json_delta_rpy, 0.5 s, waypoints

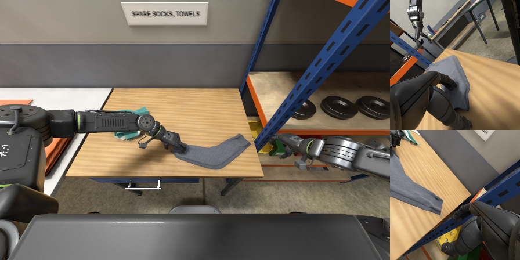R 361 -331 928, 5 1 -100, 96 26 5, 50, tips 12 8 104, 20 71 105, 6 71 105, -9 34 56, -18 33 50. L 408 95 834, -1 -7 -100, 18 98 -7, 70, tips 12 3 104, 20 -79 106, 6 -80 105, -9 -34 56, -18 -33 50. Base. Head 0 55. Camera 124 -1 1405, 57 0 -82, 0 -100 0

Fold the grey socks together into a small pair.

{"right": {"position": {"x": 0.6, "y": 0.5, "z": -0.1}, "rotation": {"roll": -0.1, "pitch": 0.1, "yaw": 0.0}, "thumb": {"thumb_x": 0.1, "thumb_y": -0.2, "thumb_z": 0.0}, "index": {"index_x": 0.0, "index_y": 0.2, "index_z": 0.0}, "middle": {"middle_x": 0.0, "middle_y": 0.2, "middle_z": 0.0}, "little": {"little_x": 0.2, "little_y": -0.1, "little_z": 0.0}}, "left": {"position": {"x": -1.1, "y": -5.6, "z": -3.2}, "rotation": {"roll": -0.3, "pitch": 0.1, "yaw": 0.0}, "grip": 0.41, "thumb": {"thumb_x": 0.2, "thumb_y": -17.6, "thumb_z": 0.9}, "index": {"index_x": 0.1, "index_y": 19.7, "index_z": 0.0}, "middle": {"middle_x": 0.0, "middle_y": 22.7, "middle_z": 0.1}, "ring": {"ring_x": 0.0, "ring_y": 0.0, "ring_z": -0.1}, "little": {"little_x": -0.5, "little_y": 0.0, "little_z": -0.7}}, "base": {"forward": 0.0, "left": 0.1, "turn_left": 0.0}, "head": {"pan": -0.2, "tilt": 0.0}}
